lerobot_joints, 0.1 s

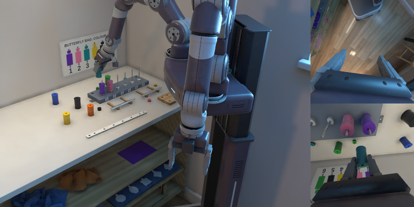R joints 49 43 34 83 -1 -11 1, 397 -568 954, 34 -38 -86, 74 67 0, 32. L joints 60 11 31 127 0 11 -1, 182 402 1038, -1 -1 -100, -87 50 0, 94. Torso joints 848. Base. Camera 471 1184 1704, -19 -85 -48, -98 20 4
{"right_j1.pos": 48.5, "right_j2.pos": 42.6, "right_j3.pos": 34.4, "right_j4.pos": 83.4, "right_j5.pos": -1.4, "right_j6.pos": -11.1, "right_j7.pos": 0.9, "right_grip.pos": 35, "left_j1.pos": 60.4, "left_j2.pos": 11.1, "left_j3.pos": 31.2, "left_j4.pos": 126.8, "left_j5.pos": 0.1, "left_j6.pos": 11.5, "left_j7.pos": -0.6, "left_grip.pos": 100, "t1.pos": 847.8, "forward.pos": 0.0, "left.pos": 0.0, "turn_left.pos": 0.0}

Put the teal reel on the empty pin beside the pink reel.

{"right_j1.pos": 53.0, "right_j2.pos": 35.0, "right_j3.pos": 36.9, "right_j4.pos": 91.1, "right_j5.pos": 0.0, "right_j6.pos": -13.0, "right_j7.pos": -0.8, "right_grip.pos": 25, "left_j1.pos": 60.5, "left_j2.pos": 11.1, "left_j3.pos": 31.1, "left_j4.pos": 126.8, "left_j5.pos": 0.3, "left_j6.pos": 11.5, "left_j7.pos": -0.8, "left_grip.pos": 100, "t1.pos": 847.8, "forward.pos": 0.0, "left.pos": 0.0, "turn_left.pos": 0.0}
